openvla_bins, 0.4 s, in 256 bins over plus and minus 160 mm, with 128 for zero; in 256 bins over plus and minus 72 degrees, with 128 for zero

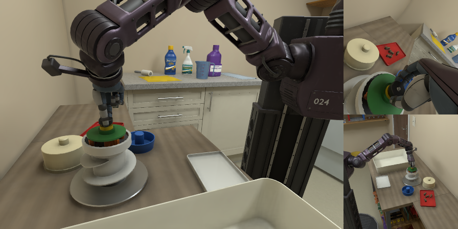R -158 10 429, -4 93 35, -26 -35 90, 25, tips 11 20 105, 21 58 106, 5 58 105, -9 35 47, -18 35 43. Base. Camera 1139, 4 -94 -34

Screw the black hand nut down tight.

128 128 128 128 129 129 34 128 128 128 127 127 127 128 128 128 128 128 128 128 128 128 128 128 128
